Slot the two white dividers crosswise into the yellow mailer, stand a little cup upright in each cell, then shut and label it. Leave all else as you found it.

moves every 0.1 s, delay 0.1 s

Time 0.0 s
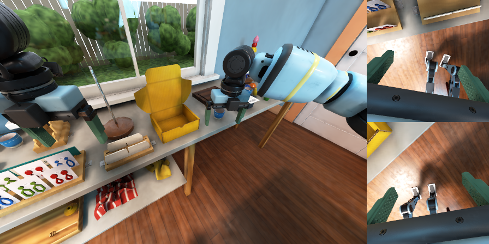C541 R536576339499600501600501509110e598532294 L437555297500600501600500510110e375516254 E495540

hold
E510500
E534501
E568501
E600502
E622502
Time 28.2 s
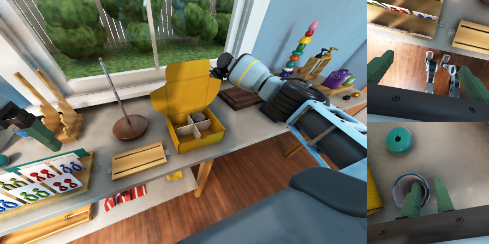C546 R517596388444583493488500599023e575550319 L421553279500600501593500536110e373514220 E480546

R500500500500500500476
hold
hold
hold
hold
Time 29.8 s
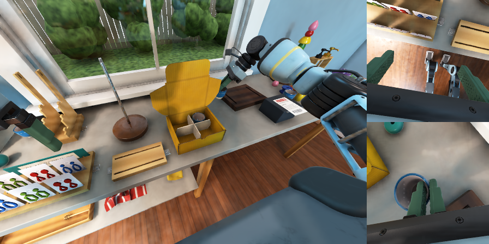C546 R545580389444583504506500600008e598543314 L421553279500600501593500536110e373514220 E480546

R513491470500516500500
R510490466499517501500
R510489461499519500500
R510489457500520500500
R504490454500522500500
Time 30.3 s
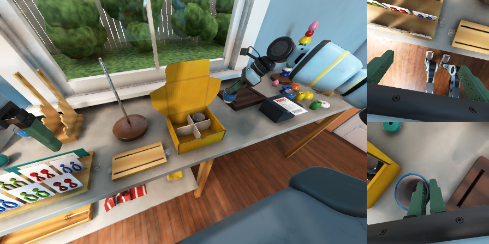C546 R552575373448583521538500593008e623542297 L421553279500600501593500536110e373514220 E480546

R496491453499523500500
R485494454499523500500
R476497456499522500500
R468500458500521500500e493496510
R464501458500521500500e483495522
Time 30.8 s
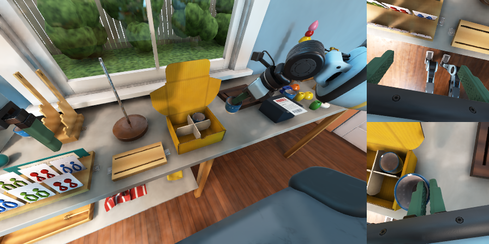C546 R547571346463583543575499566008e632540287 L421553279500600501593500536110e373514220 E480546

R463501458500521501500
R465501460499521501500
R477500473499514501500
R491499490500506500500
R499500498
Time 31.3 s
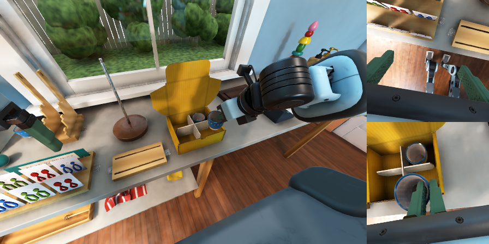C546 R531572328477582552592500540008e620539300 L421554279500600501593500536110e373514220 E480546

hold
R500501501
R495506512
R490512525500501500500
R491522522e491508507
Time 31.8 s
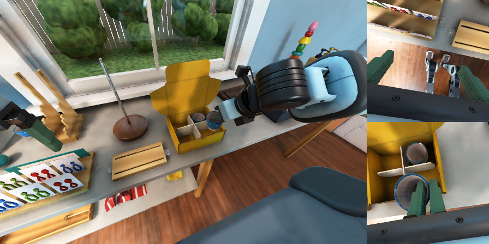C546 R529573331478582552592500539008e616540303 L421553279500600501593500536110e373514221 E480546

R495531511e498510502
R499535503500500501500e502513498
R500536499
R500530499
R500522499
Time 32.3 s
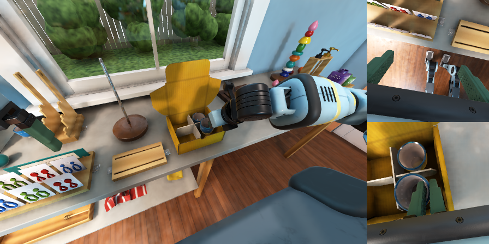C546 R527590335478583552592500538008e616547303 L421553279500600501593500536110e373514220 E480546

R500512500
hold
hold
hold
R500501500500500500510
R500500500500500500506
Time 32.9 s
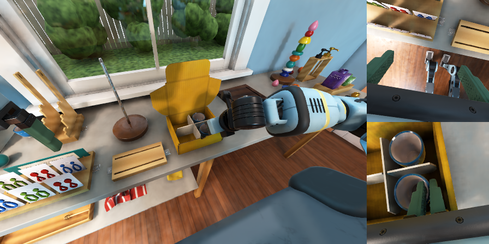C546 R527594335478583552592500538008e616548303 L421553279500600501593500536110e373514220 E480546

hold
hold
R500491500
R501471500
R507459504500503500500
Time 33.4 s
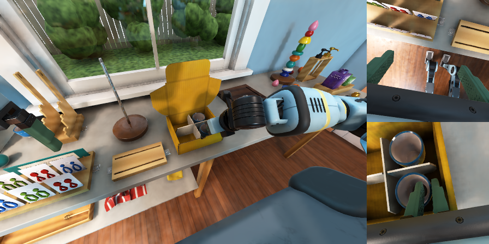C546 R527593335478583552592500538014e616548303 L421553279500600501593500536110e373514220 E480546

R523465511500509499500e512481492
R539477518500514499504
R550486523499518500500
R555490525499520500504
R557491526500520500500
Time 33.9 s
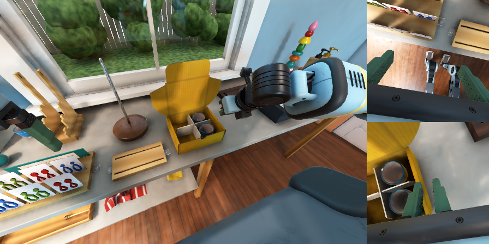C546 R545577344491583555599501516020e626541294 L421553279500600501593500536110e373514220 E480546

R557492526500521500503
R557492525499521500500
R557493525499520500500
R556495526499517500500
R555498526499512500500
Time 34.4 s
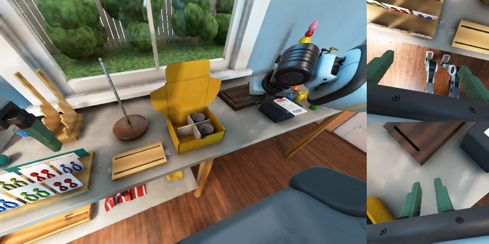C546 R573573357509584554598501482023e632540286 L421553279500600501593500536110e373514220 E480546

R554501526499506500500
R553504527498501500500
R552506527497499501500
R553506527498498501500
R553506527498498501500
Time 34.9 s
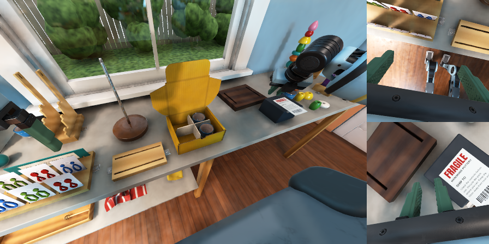C546 R603574372514586549596501471023e636541281 L421553279500600501593500536110e373514220 E480546

R553506528498499501500e495498508 Le500501500
R553508529497499500500e491497514
R550512529497499500500
R542522526497500500500
R530523520498500500500
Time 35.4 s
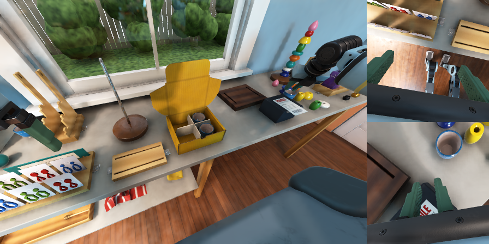C546 R632579387511589544596501473023e633540286 L421553279500600501593500536110e373514220 E480546

R515514511
hold
R499499500500500499500
hold
hold
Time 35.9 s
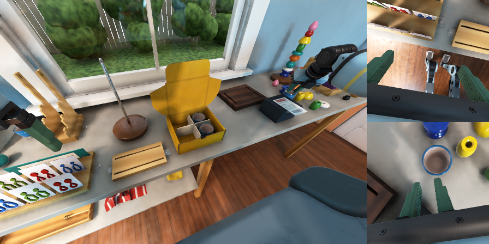C546 R640585392512590542596500473023e628542292 L421553279500600501593500536110e373514221 E480546

hold
R503504515502500500500
R507509529503500499500
R506513529503500499500
R504515521503500499500
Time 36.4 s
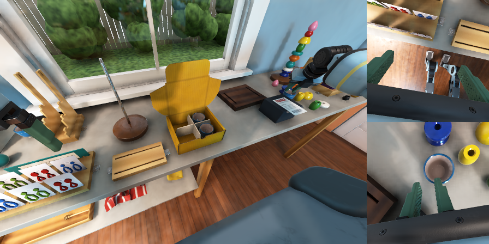C546 R642588399512589544596500473023e619543300 L421553279500600501593500536110e373514220 E480546

R503519511
R501521504
R501514501
hold
hold
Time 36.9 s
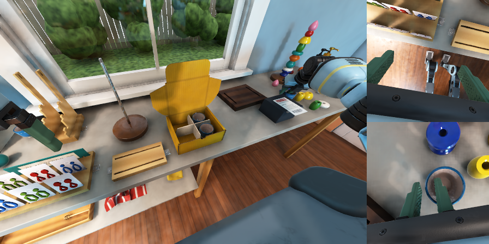C546 R643596404513588546596500473023e615546304 L421553279500600501593500536110e373514220 E480546

R500500499500500500477
R500500500
R500500500
hold
hold
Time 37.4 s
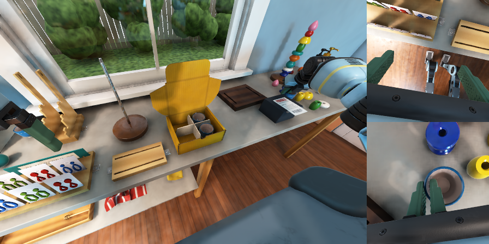C546 R643596404513588546596500473008e615546304 L421553279500600501593500536110e373514221 E480546

hold
R500479501
R499458501
R497448498
R493453495
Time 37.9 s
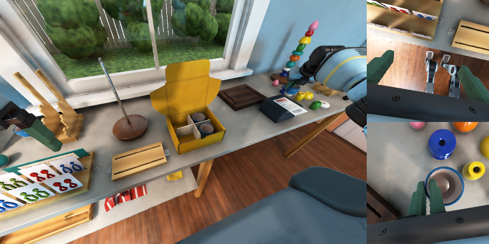C546 R642584403513588546596500473007e615542304 L421553279500600501593500536110e373514220 E480546

R484467491500498500500e516488487
R475481486500496500500e523495481
R468489481500494500500e525500477
R460492476500493500500e524501476
R454494472499493500500
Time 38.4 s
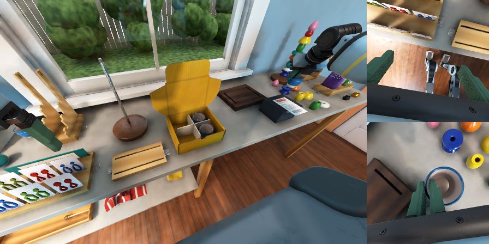C546 R630570396510587548598500480007e624537296 L421553279500600501593500536110e373514220 E480546

R450494470499492501500
R448493470499491501500
R448494470500491501500
R448495470500492500500
R448498470499492500500
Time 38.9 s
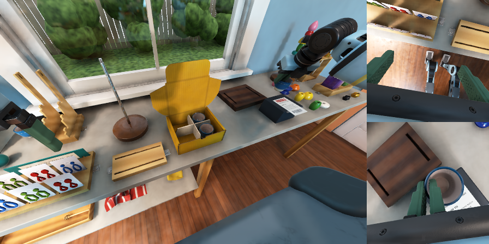C546 R601566379502587549600500496007e633538285 L421553279500600501593500536110e373514221 E480546

R448499471499493500500
R448501470499493501500e499498503
R447502470500493501500e496497506
R448502471500494500500e494497510
R447503471499494500500e490497514
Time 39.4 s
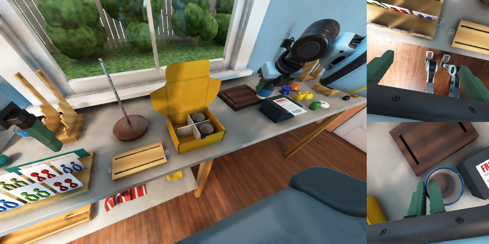C546 R576566364497587548600500507007e633538286 L421553279500600501593500536110e373514221 E480546

R448502471499493500500
R449502470500493500500
R449503470500493500500
R449504470500493501500
R450504469499492501500e475496523
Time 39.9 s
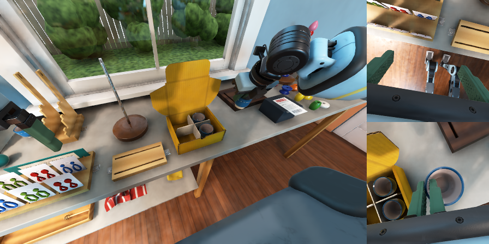C546 R545568346490588547598500520007e622537298 L421553279500600501593500536110e373514220 E480546

R451505468499492500500e471494524
R450504468500492500500e465496526
R450505469500492500500e461497526
R450505469500492500500e457496525
R450504469500493500500e453496524
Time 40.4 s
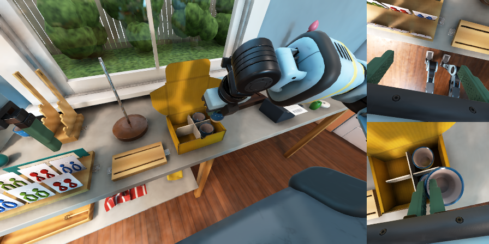C546 R521570330484588545594500533007e608535309 L421553279500600501593500536110e373514220 E480546

R451505468500493500500e451497521
R457504472500493500500e453496515
R475502485
R493502495
R501500500
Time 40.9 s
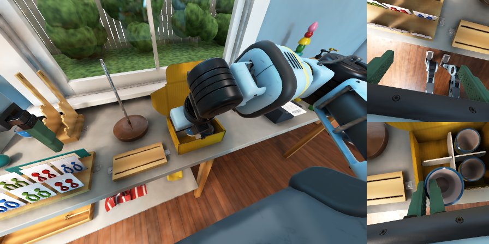C546 R500573317480588544591499542007e584534318 L421554279500600501593500536110e373515221 E480546

hold
hold
R494501516
R488503532
R485505539
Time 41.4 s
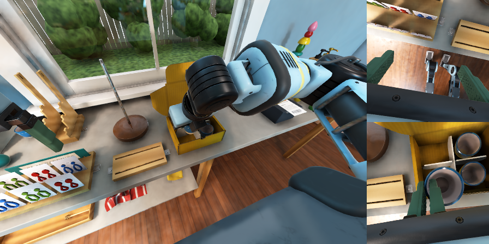C546 R498573324480588543591500543007e584535318 L421554279500600501593500536110e373515221 E480546

R485505538
R486506534e493502502
R489511528
R494521516
R498530505
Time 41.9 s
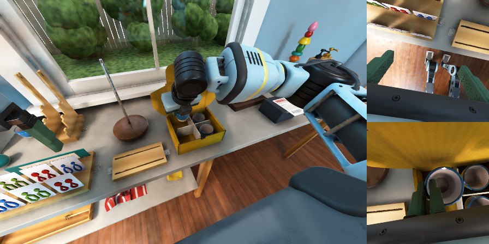C546 R492578340480588543591500542007e580537319 L421554279500600501593500536110e373515221 E480546

R500534501
R500533500
R500526499
R500518499e501506500
R500509499
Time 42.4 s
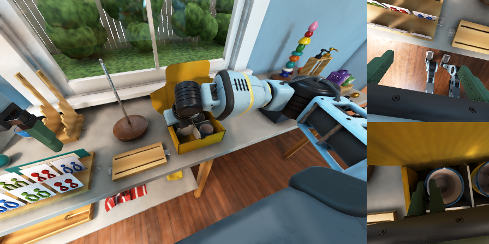C546 R492594340480588544591500542007e580546319 L421554279500600501593500536110e373515220 E480546

hold
hold
hold
R500501500499500500510
R500497500499500500507
R501479500
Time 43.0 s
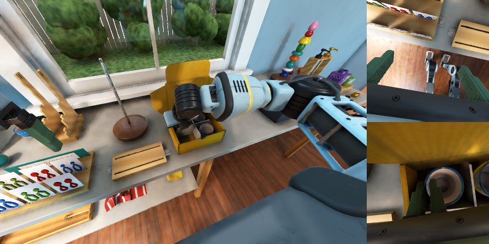C546 R492594340480588543590500543015e580546319 L421553279500600501593500536110e373514221 E480546

R503460500500499500500
R514458500499494499500
R528466499497489497505
R541473499495484496500e542485487
R549477499495481495505e548488482
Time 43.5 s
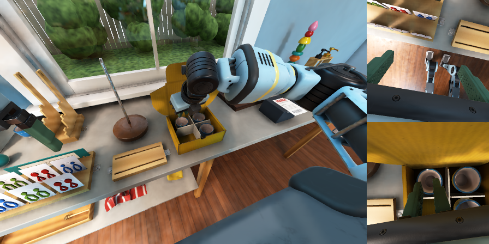C546 R500577340478590539585498553019e587538318 L421553279500600501593500536110e373514220 E480546

R552479499495480495500e549491478
R552479498494480495504
R551480498494480495500
R552480499494479495503
R552479499495479494500
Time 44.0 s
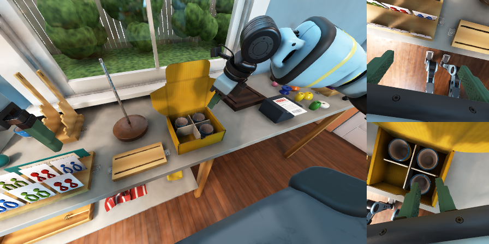C546 R528565339475595521559498581030e611534306 L421554279500600501593500536110e373514220 E480546

R549480499495481495500
R531488499497488497500
R510496500499496498500
hold
R499501501
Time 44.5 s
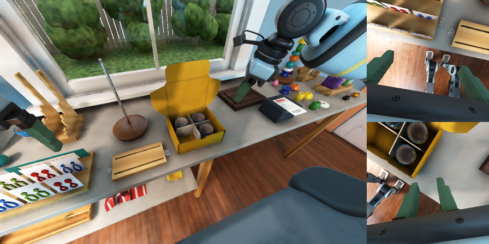C546 R545559339477597510540500592030e620534299 L421554279500600501593500536110e373514220 E480546

hold
hold
hold
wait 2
E509500
E531500
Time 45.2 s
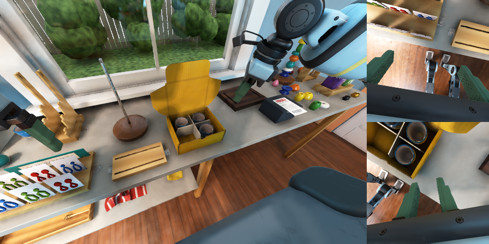C546 R545559339477597510540500592030e620534299 L421554279500600501593500536110e373514221 E480546

E559500
E575500
E569500
R501500500 E545500
hold
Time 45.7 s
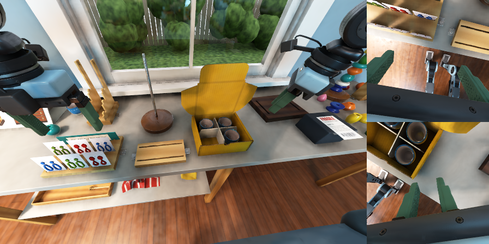C546 R573559323481597516563500577030e635534264 L437554299500600501600500509110e375514255 E496546

hold
hold
hold
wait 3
L501500500500499499500
L504501499499498498500
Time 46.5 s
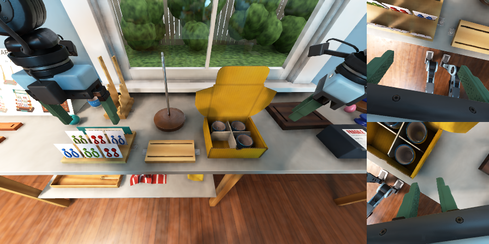C546 R580559317482597517569500572030e637534254 L443554304500600501600500501110e378515265 E500546

L507501498498497495500
L510501497497495493500
L513502496496492491500
L516502495495490489500
L519500495493489487500e497502497
